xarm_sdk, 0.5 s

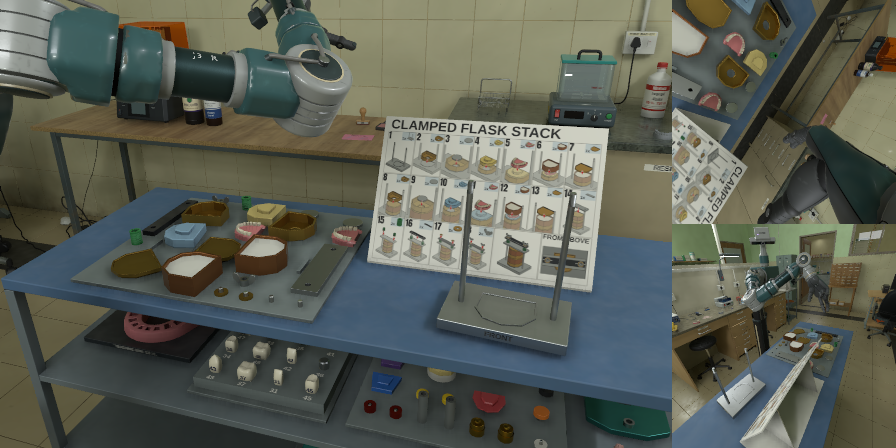R 622 -346 1233, 35 -75 -57, 52 66 -55, 96, tips 15 -12 123, 24 105 124, 6 106 125, -10 40 66, -21 39 60. Base. Camera -450 -696 1397, 86 29 -41, 31 -95 -2
arm.set_servo_cartesian([621.6, -345.9, 1232.7, -135.9, 38.2, 172.5])
arm.set_gripper_position(850)
arm.move_thumb(15.1, -12.3, 123.0)
arm.move_index(23.9, 105.4, 124.3)
arm.move_middle(5.9, 106.3, 125.3)
arm.move_ring(-9.6, 39.8, 66.2)
arm.move_little(-21.1, 38.7, 60.0)
base.move(0.0, 0.0, 0.0)

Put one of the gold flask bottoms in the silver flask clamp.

arm.set_servo_cartesian([610.3, -293.6, 1203.8, -162.6, 15.7, 161.0])
arm.move_thumb(14.9, -12.0, 123.1)
arm.move_index(23.5, 105.5, 124.3)
arm.move_middle(5.4, 106.3, 125.3)
arm.move_ring(-9.8, 39.9, 66.0)
arm.move_little(-20.9, 38.7, 59.9)
base.move(-0.1, 0.0, 0.0)
